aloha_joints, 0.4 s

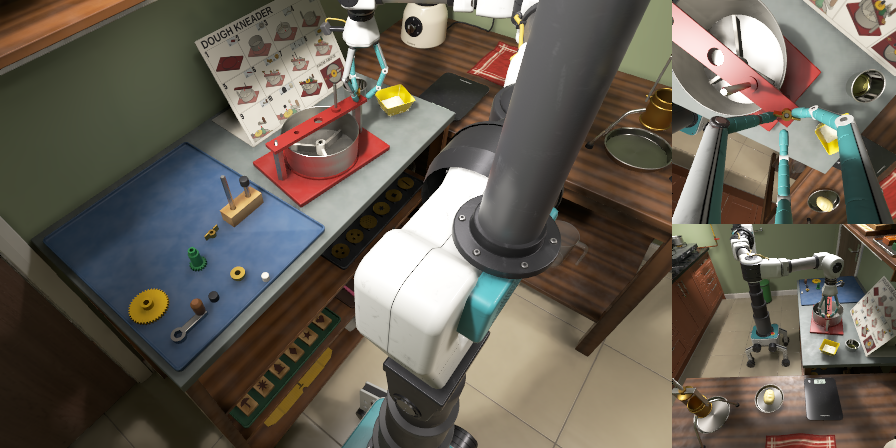R joints 89 74 -92 96 89 -86 113, 528 -525 985, 0 1 -100, -1 -100 -1, 28, tips 0 -20 200, 22 7 201, -16 9 200. Torso joints 422. Base. Camera -73 263 1677, 43 -47 -78, -77 -63 -5
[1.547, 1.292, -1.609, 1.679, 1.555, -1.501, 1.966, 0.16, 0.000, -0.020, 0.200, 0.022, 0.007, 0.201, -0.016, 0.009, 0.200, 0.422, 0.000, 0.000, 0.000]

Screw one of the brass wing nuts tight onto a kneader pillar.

[1.534, 1.298, -1.605, 1.696, 1.546, -1.491, 2.549, 0.08, 0.000, -0.018, 0.199, 0.006, 0.009, 0.197, -0.016, 0.009, 0.199, 0.424, 0.000, 0.000, 0.000]
